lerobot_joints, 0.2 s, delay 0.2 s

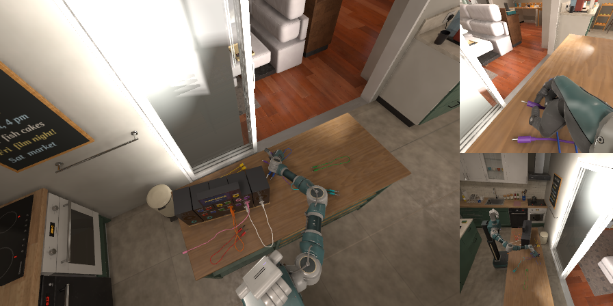R joints 76 46 -94 61 -144 51 -48, 756 -409 904, 59 14 -80, 23 -97 -1, 1, tips 17 34 106, 19 55 109, 6 45 63, -11 43 56, -22 42 51. Torso joints 709. Base. Camera 91 9 2213, 53 -10 -84, -39 -91 -14
{"j1.pos": 76.3, "j2.pos": 46.1, "j3.pos": -94.4, "j4.pos": 60.9, "j5.pos": -144.0, "j6.pos": 51.2, "j7.pos": -48.1, "grip.pos": 1, "thumb_x.pos": 17.4, "thumb_y.pos": 34.5, "thumb_z.pos": 106.4, "index_x.pos": 18.8, "index_y.pos": 55.4, "index_z.pos": 108.9, "middle_x.pos": 6.3, "middle_y.pos": 45.4, "middle_z.pos": 62.5, "ring_x.pos": -10.5, "ring_y.pos": 42.7, "ring_z.pos": 55.8, "little_x.pos": -22.0, "little_y.pos": 41.6, "little_z.pos": 51.0, "t1.pos": 709.1, "forward.pos": 0.0, "left.pos": 0.0, "turn_left.pos": 0.0}

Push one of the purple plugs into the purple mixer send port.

{"j1.pos": 81.6, "j2.pos": 56.8, "j3.pos": -89.9, "j4.pos": 75.0, "j5.pos": -143.0, "j6.pos": 48.2, "j7.pos": -49.5, "grip.pos": 0, "thumb_x.pos": 18.4, "thumb_y.pos": 42.4, "thumb_z.pos": 102.0, "index_x.pos": 20.2, "index_y.pos": 46.8, "index_z.pos": 103.4, "middle_x.pos": 6.3, "middle_y.pos": 45.5, "middle_z.pos": 62.5, "ring_x.pos": -9.9, "ring_y.pos": 42.7, "ring_z.pos": 56.2, "little_x.pos": -21.3, "little_y.pos": 40.8, "little_z.pos": 51.8, "t1.pos": 709.2, "forward.pos": 0.0, "left.pos": 0.1, "turn_left.pos": 0.0}
